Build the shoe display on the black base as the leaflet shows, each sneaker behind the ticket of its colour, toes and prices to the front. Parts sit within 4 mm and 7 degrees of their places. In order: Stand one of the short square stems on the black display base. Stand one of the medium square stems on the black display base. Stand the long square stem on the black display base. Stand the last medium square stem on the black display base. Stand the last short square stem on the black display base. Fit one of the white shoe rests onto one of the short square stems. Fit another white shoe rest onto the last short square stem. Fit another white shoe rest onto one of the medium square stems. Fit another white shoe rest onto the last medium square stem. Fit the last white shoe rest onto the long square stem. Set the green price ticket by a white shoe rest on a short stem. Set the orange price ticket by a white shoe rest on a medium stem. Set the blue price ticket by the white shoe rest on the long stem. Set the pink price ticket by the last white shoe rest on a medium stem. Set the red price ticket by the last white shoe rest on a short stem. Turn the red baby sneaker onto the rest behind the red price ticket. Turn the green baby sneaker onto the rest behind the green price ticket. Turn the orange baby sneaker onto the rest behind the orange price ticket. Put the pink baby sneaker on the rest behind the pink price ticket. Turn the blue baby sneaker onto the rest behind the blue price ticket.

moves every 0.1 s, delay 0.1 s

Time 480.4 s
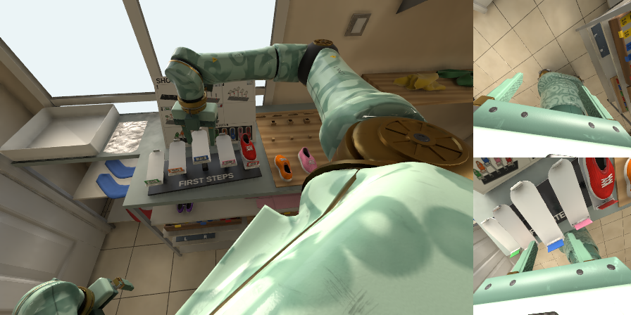C549 R475595349499600500599501485060e545539354 L411662251500600500565500576110e456614195 E450549

R551510505500530499500
R551511505500530499500
R550510505499529500500
R550510505499529500500
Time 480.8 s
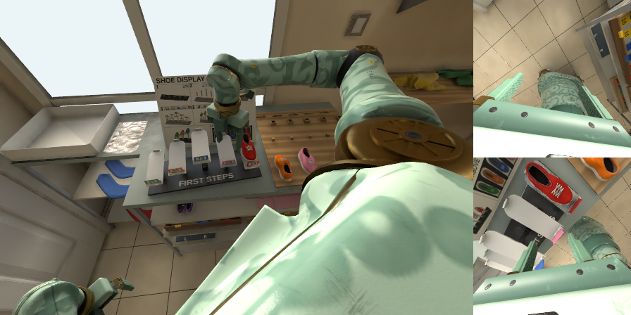C549 R494599351499600500586501449060e566540349 L411662251500600500565500576110e456614195 E450549

R551511505500530499500
R551511505500530499500
R550510505500529500500
R550510505500529500500
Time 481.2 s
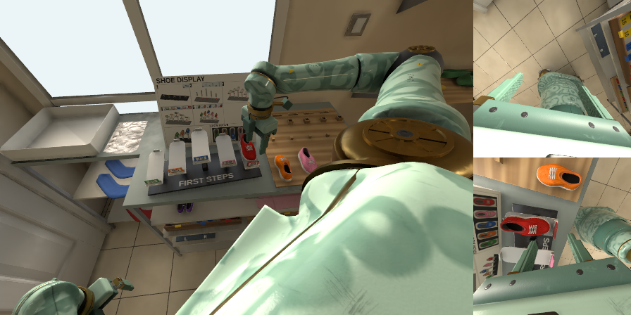C549 R516604353499600500555500417060e586537338 L411662251500600500565500576110e456614195 E450549

R551510504499530500500e531492468
R550510505500530500500e530494466
R550510505500530500500
R550511505500529499500
